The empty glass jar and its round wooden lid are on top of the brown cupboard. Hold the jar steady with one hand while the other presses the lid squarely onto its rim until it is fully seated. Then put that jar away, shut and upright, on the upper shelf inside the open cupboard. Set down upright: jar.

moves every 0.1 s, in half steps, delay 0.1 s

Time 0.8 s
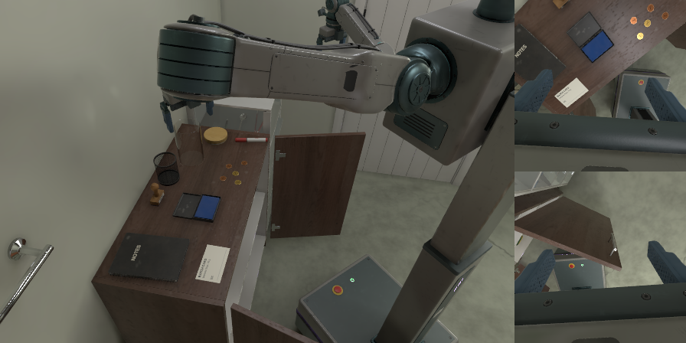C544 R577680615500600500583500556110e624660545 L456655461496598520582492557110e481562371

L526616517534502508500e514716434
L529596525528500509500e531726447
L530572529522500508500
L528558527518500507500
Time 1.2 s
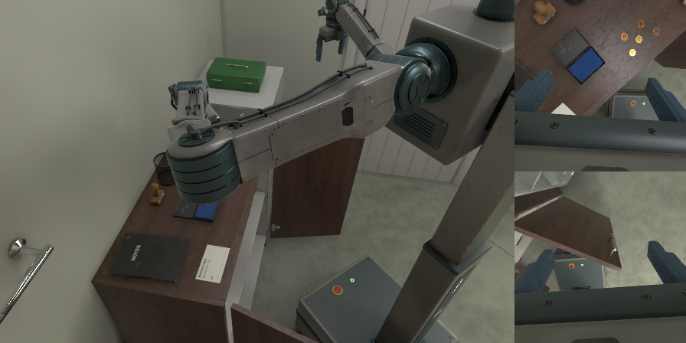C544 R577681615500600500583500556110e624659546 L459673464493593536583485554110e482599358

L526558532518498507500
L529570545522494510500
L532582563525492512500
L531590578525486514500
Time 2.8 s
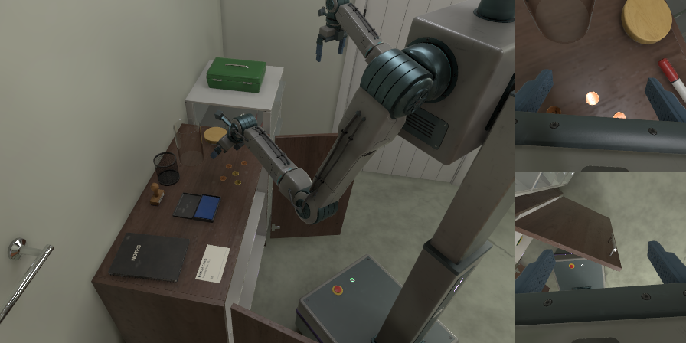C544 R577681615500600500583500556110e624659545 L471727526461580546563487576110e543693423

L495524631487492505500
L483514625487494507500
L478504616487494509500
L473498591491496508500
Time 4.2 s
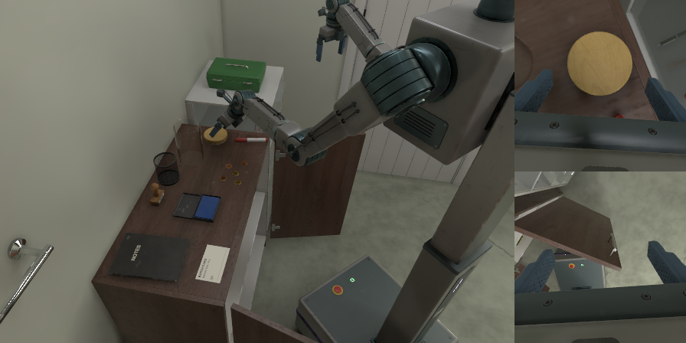C544 R577681615500600500583500556110e624660545 L465731560454582533559500581110e539677465

hold
hold
hold
hold
L496508503
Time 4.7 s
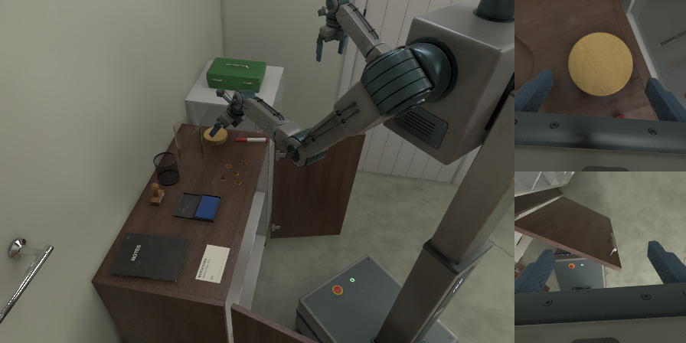C544 R577681615500600500583500556110e624660545 L465731560454582533559500581110e539677465

L491520508500500502500
L484532513
L479540516
L477542517
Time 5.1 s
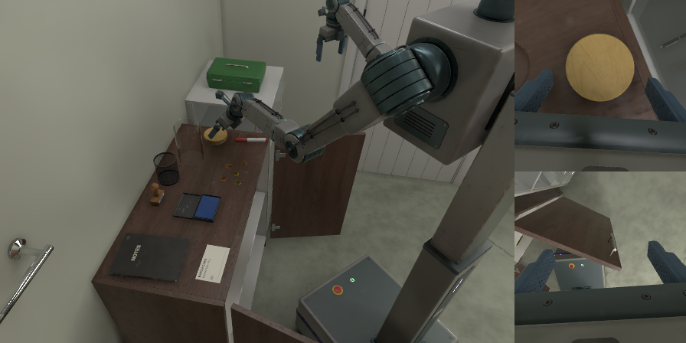C544 R577681615500600500583500556110e624660545 L463735561453582533559501581110e538676467

L477540517
L480534514
L485528509
L493516503
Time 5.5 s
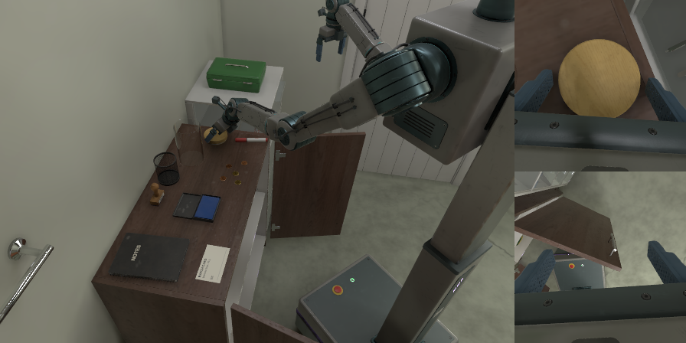C544 R577681615500600500583500556110e624660545 L459742564453582533558501581110e532668473

hold
hold
L502494498502500500460
L502494498500500500460
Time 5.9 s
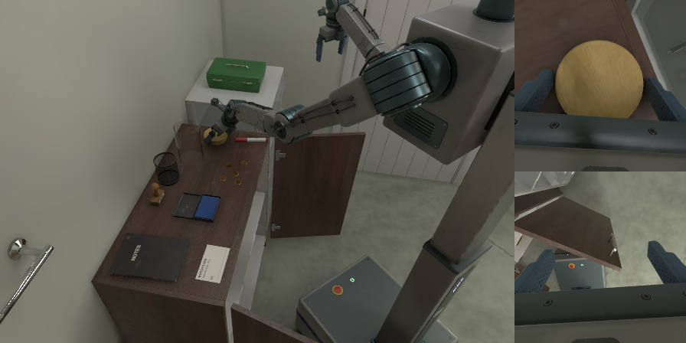C544 R577681615500600500583500556110e624660545 L458744565453582533559501581110e529665476

L502496498500500500460
L502496498500500500460
L504496497500500500490
L503496495500500500490
L503496495500500500490
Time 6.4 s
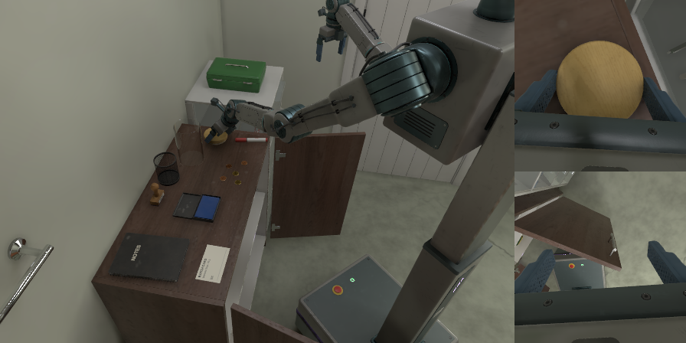C544 R577681615500600500583500556110e624660545 L458744565453582534558500581098e529664476

hold
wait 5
L503494495
hold
hold
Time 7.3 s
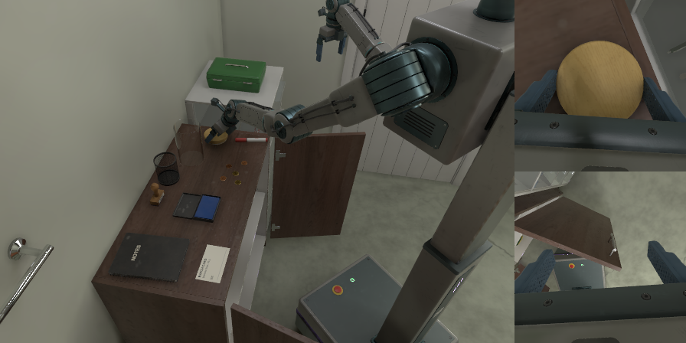C544 R577681615500600500583500556110e624660545 L458744565453582533558500581098e530665476

hold
L502480498500498500500
L502462498500494500500
L500434500500488502500
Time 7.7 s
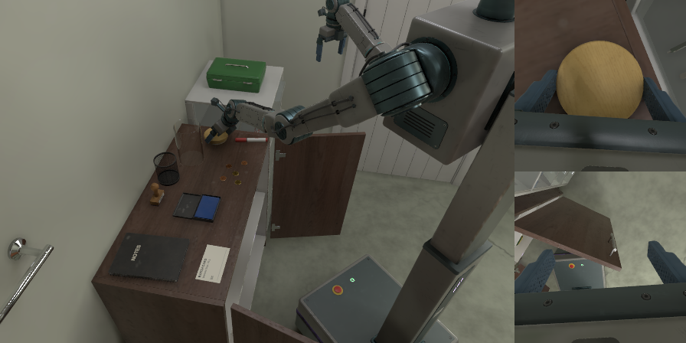C544 R577681615500600500583500556110e624660545 L458744565453582533558500581098e530665475

L498410502498484502500
L497388505498482502500
L494378501498480502500
L491372496498480502500
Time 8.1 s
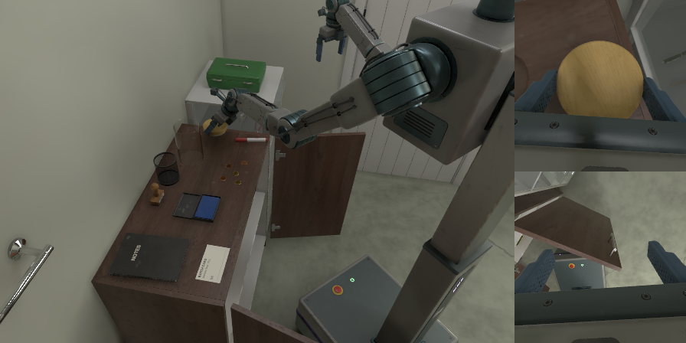C544 R577681615500600500583500556110e624660545 L458731566450582529552501586098e533668474

L487370486499480504500
L480374471500478502500
L473384452500476502500
L458404429500474502500
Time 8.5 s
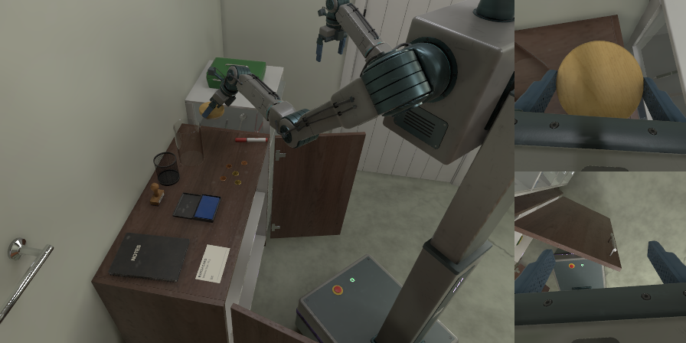C544 R577681615500600500583500556110e624660545 L456710564446581522541502591098e534668475

L448428410500474502500
L440456398500474500500
L438476390502476498500
L442496391502476498500
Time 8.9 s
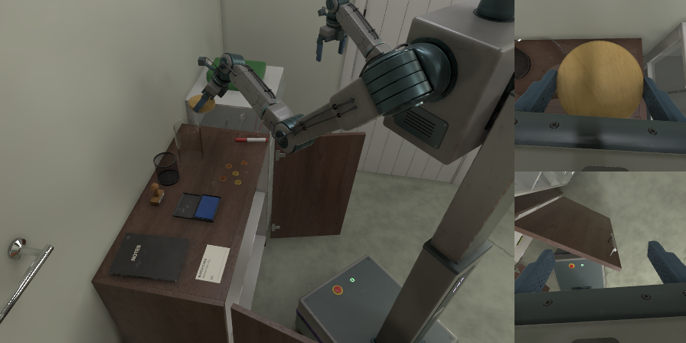C544 R577681615500600500583500556110e624660545 L447696551442580514527502596098e530670469

L448506398502478498500
L463510422502482498500
L478510447502486498500
L491506473502490500500
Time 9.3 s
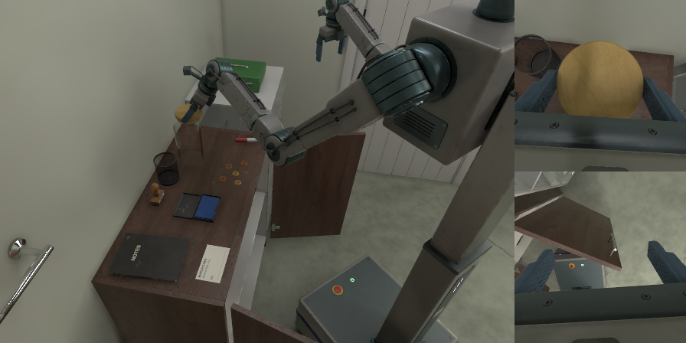C544 R577681615500600500583500556110e624660545 L438697534442581508514501599098e523673459

hold
L501498496
hold
hold
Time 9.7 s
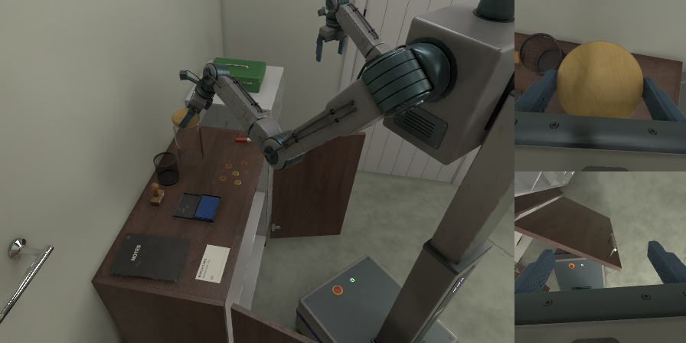C544 R577681615500600500583500556110e624660545 L437698531442582506510500599098e522674457

hold
hold
hold
L502498502
hold
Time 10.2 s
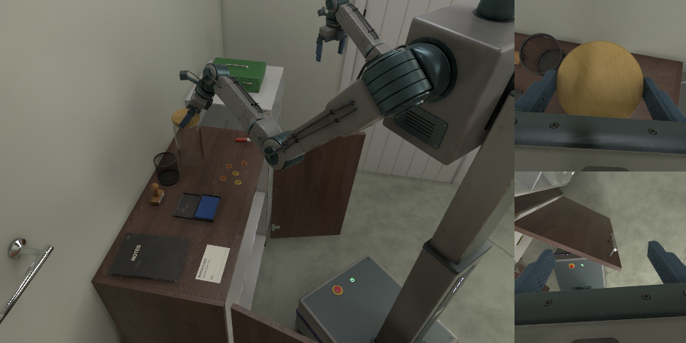C544 R577681615500600500583500556110e624660545 L437698531442582506510500599098e522674457

hold
L502496500
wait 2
L500508500
L500520500
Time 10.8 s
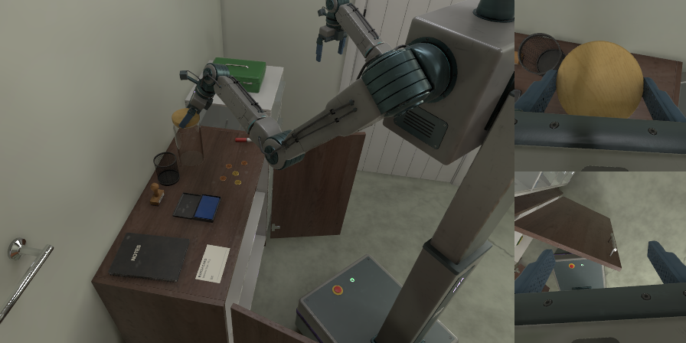C544 R577681615500600500583500556110e624660545 L437698531442582506510500599098e522674457

L500526500
L502526500
L502520500
L502518500
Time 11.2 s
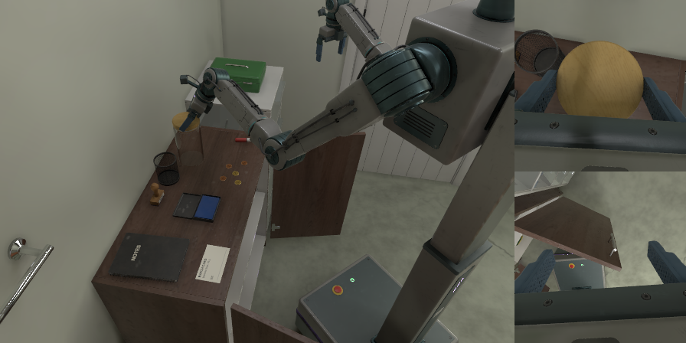C544 R577681615500600500583500556110e624660545 L436703531442582506510500599098e522674457

hold
hold
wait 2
L502496498500500500512
hold
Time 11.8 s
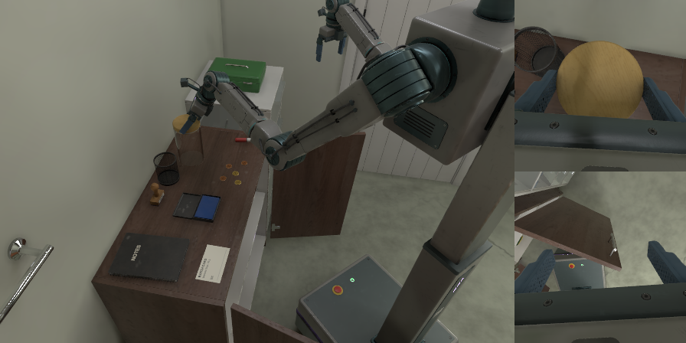C544 R577681615500600500583500556110e624660545 L436705531442582506510500599098e523674457

hold
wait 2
L502498500
L506498499500500502500
L516496497500500508500
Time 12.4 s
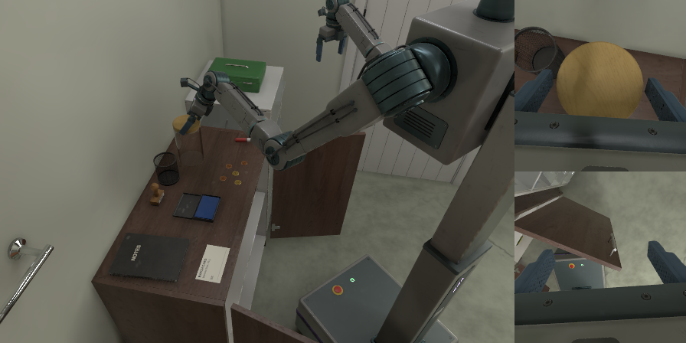C544 R577681615500600500583500556110e624660545 L436705531442582506510500599110e523674457

L530496496501498516500
L546498495503498526500
L554504494502496534500
L556512493504496540500
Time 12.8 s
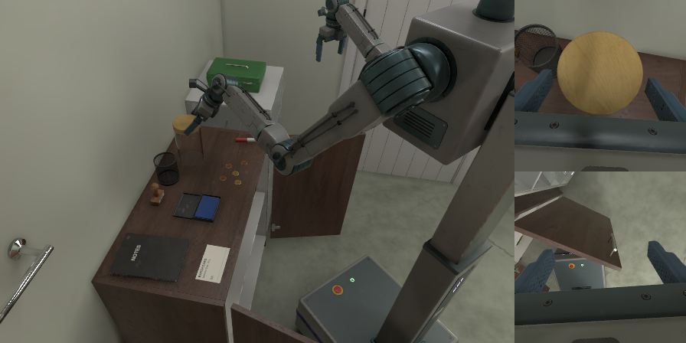C544 R577681615500600500583500556110e624660545 L441705531434575506509500600110e528678456

L546524495502496544500
L534536498502498544500
L522546500504500544500
L514550499504502544500
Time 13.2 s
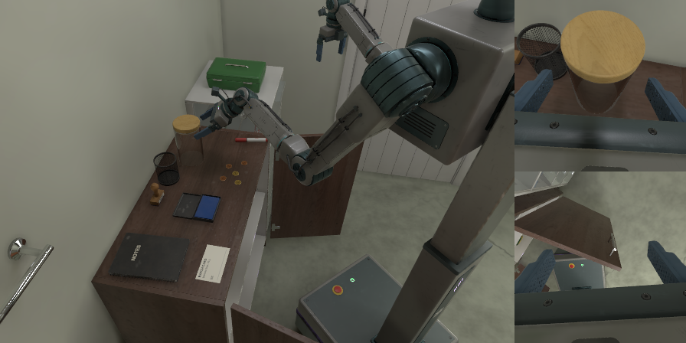C544 R577681615500600500583500556110e624660545 L448710531418557505507501600110e543685453

L512552498504504544500
L515548495504504542500
L517538495503504536500
L515528495503504528500
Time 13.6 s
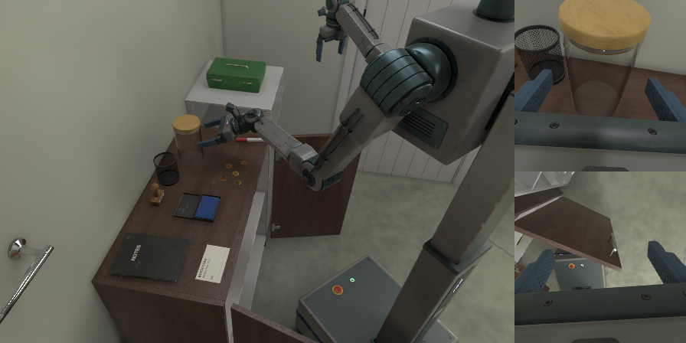C544 R577681615500600500583500556110e624659545 L450719530406534508508500600110e550688450

L509516496501504518500
hold
hold
hold
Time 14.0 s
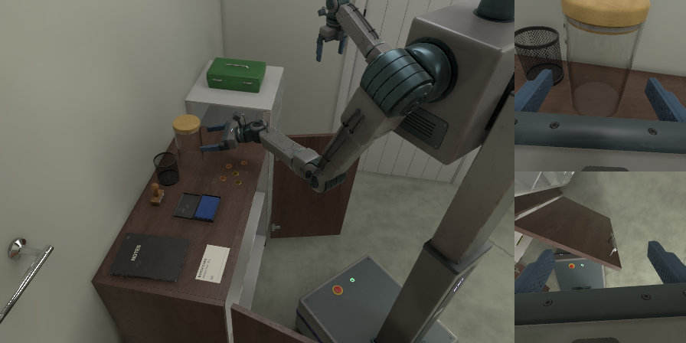C544 R577681615500600500583500556110e624659545 L452722530404524510510500599110e552689449

hold
hold
L486500501
L470506502
L450508504
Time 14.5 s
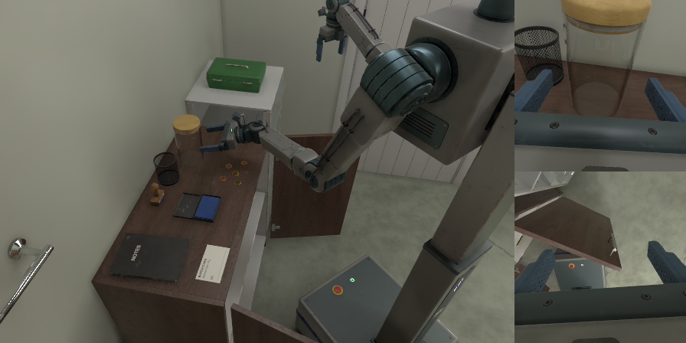C544 R577681615500600500583500556110e624659545 L451722530403524510510500599110e552689449

L438510506
L434506505
L438502504
L445498502
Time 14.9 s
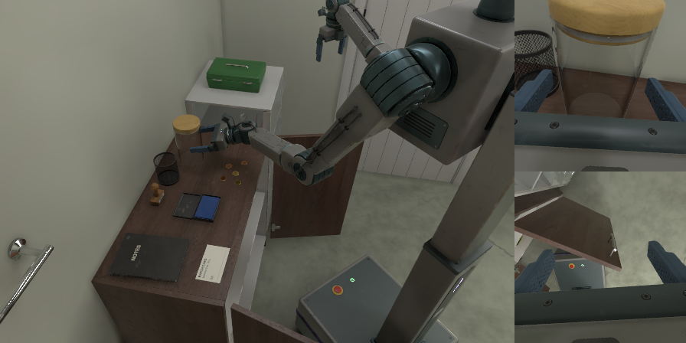C544 R577681615500600500583500556110e624659545 L440724531403524510510500599110e543685453

L456496502
L474496501
L487496498
hold
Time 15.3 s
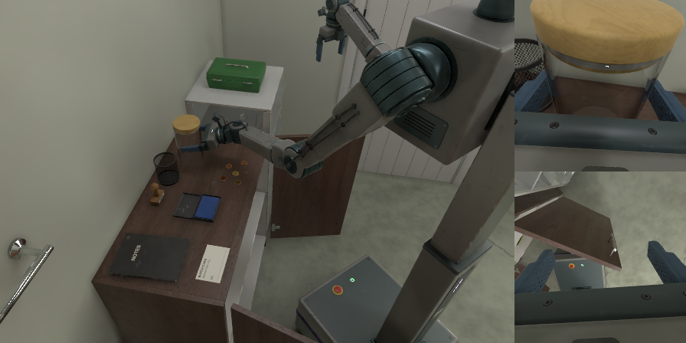C544 R577681615500600500583500556110e624660545 L433724532403524510510500599110e536681456

L502496498500500500460
L502496500500500500460
L502496500500500500460
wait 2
L502496498502500500460
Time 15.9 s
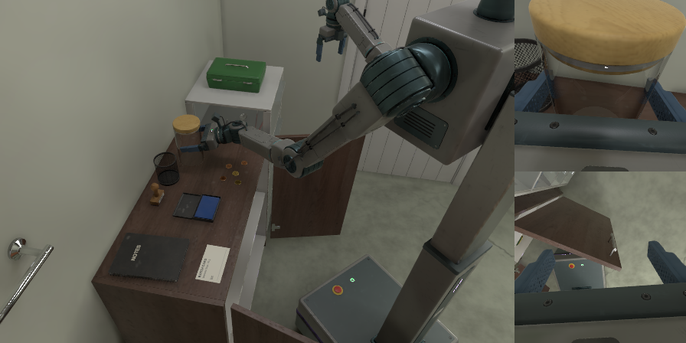C544 R577681615500600500583500556110e624660545 L433725532404524510510500599108e536681456

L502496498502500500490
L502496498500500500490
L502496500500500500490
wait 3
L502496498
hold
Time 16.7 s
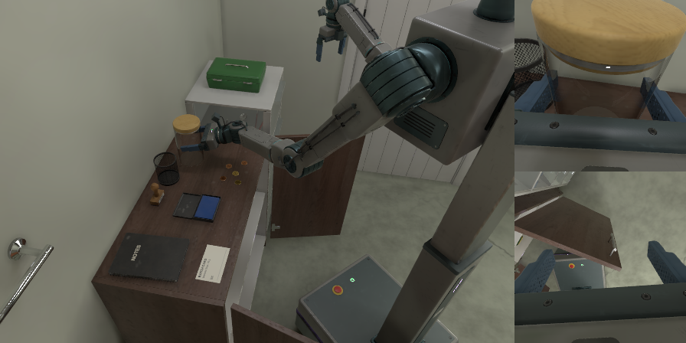C544 R577681615500600500583500556110e624660545 L433725532403524510510500600098e536681457

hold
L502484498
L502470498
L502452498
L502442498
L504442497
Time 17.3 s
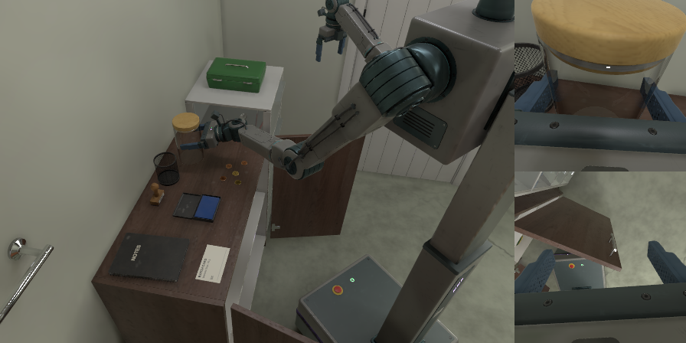C544 R577681615500600500583500556110e624660545 L433722532404525510510500599098e537682455

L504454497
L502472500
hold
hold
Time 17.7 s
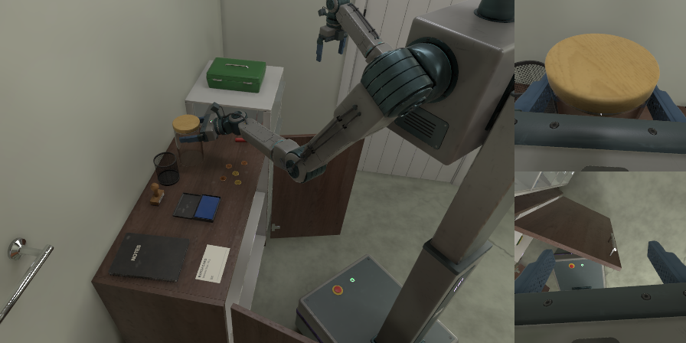C544 R577680615500600500583500556110e624660545 L433713532404524510510500599099e538683453

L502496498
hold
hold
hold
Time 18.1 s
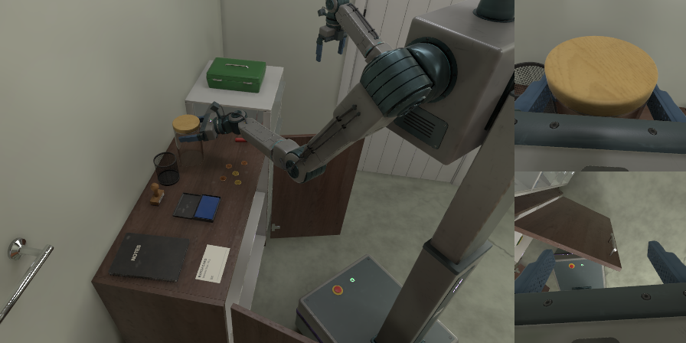C544 R577681615500600500583500556110e624659545 L433713532404524510510500599100e538683453

L502498498500500500512
hold
hold
hold
hold
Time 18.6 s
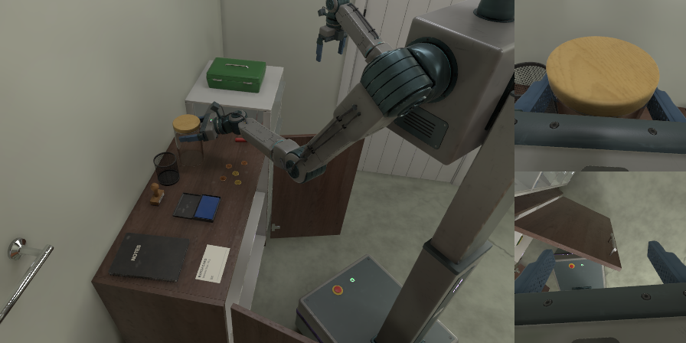C544 R577681615500600500583500556110e624659545 L433713532404524510510500599097e538683453

hold
hold
L502506500
L502518500
L502534500
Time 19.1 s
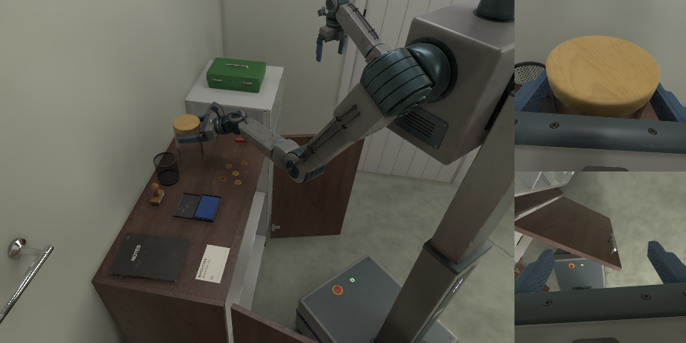C544 R577681615500600500583500556110e624660545 L433713532404524510510500599110e538683453

L502544498
L502546498
L502540498
L502526498
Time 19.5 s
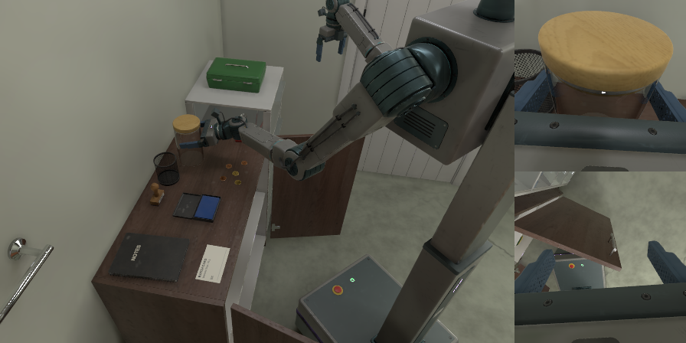C544 R577681615500600500583500556110e624660545 L433720532404524510510500599110e537682455

hold
hold
hold
L502496498500500500460
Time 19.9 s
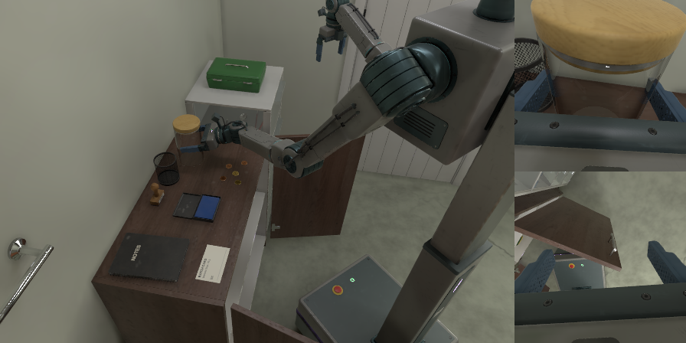C544 R577681615500600500583500556110e624660545 L433725532404524510510500599110e536681456

L502496498500500500460
L502496498500500500460
hold
hold
L502496498500500500490
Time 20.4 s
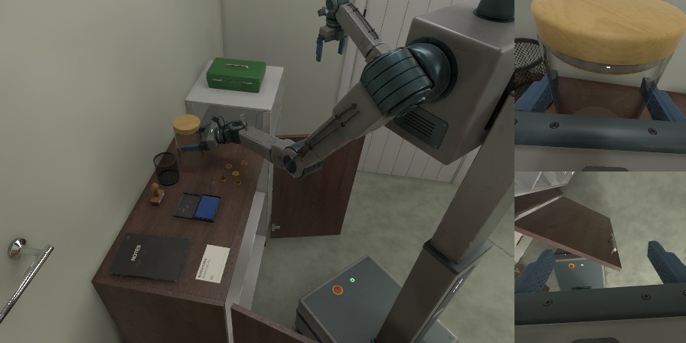C544 R577681615500600500583500556110e624660545 L433725532404525510510500599097e536681456

L502496498500500500490
L502496498500500500490
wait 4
L502484498
L502472498
L502452500
L502442498
L504440497
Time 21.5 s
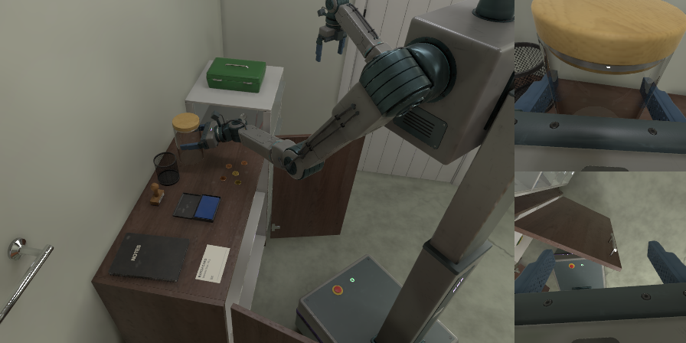C544 R576681615500600500583500556110e624660545 L433722532404525510510500599097e537682455

L504448497
L504464499
L502482500500500502500
hold
